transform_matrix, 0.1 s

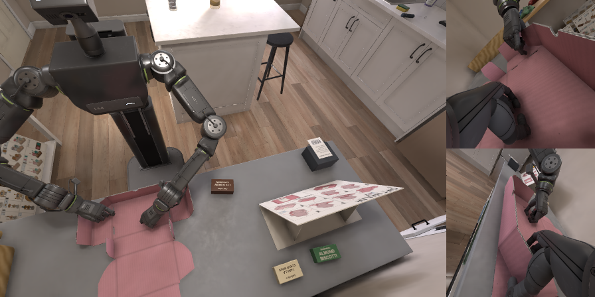R 445 -147 833, 2 3 -100, 49 87 4, 36, tips 13 6 93, 13 73 94, 5 37 62, -8 34 56, -18 33 50. L 517 34 816, 1 -1 -100, -26 97 -1, 5, tips 14 -28 87, 15 -53 87, 5 -36 61, -8 -34 55, -18 -33 49. Base. Camera 787 193 1689, -50 22 -84, 30 95 7
right matrix: -0.869 0.494 0.015 0.445 0.495 0.868 0.033 -0.147 0.003 0.037 -0.999 0.833; gripper: 0.036; thumb: 0.013 0.006 0.093; index: 0.013 0.073 0.094; middle: 0.005 0.037 0.062; ring: -0.008 0.034 0.056; little: -0.018 0.033 0.050
left matrix: -0.965 -0.261 0.007 0.517 -0.261 0.965 -0.007 0.034 -0.005 -0.008 -1.000 0.816; gripper: 0.005; thumb: 0.014 -0.028 0.087; index: 0.015 -0.053 0.087; middle: 0.005 -0.036 0.061; ring: -0.008 -0.034 0.055; little: -0.018 -0.033 0.049
base: 0.000 0.000 0.000

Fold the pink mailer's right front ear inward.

right matrix: -0.951 0.310 0.017 0.462 0.311 0.948 0.062 -0.124 0.003 0.064 -0.998 0.841; gripper: 0.044; thumb: 0.012 -0.001 0.100; index: 0.013 0.076 0.099; ring: -0.008 0.034 0.055; little: -0.017 0.033 0.049
left matrix: -0.966 -0.258 0.002 0.516 -0.258 0.966 -0.002 0.036 -0.001 -0.002 -1.000 0.806; gripper: 0.013; thumb: 0.014 -0.021 0.090; index: 0.014 -0.057 0.091; ring: -0.008 -0.034 0.054
